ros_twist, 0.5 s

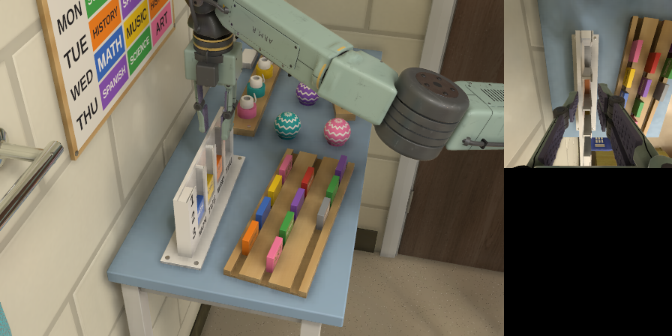R 785 181 157, 0 0 -100, -99 -16 0, 29. Base. Camera 393 966 757, 30 -72 -62, -92 -39 1

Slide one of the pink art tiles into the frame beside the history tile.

twist: {linear: {x: -0.126, y: -0.108, z: -0.020}, angular: {x: -0.01, y: 0.00, z: -0.09}}
gripper: {position: 0.029}
cmd_vel: {linear: {x: 0.000, y: 0.000}, angular: {z: 0.000}}
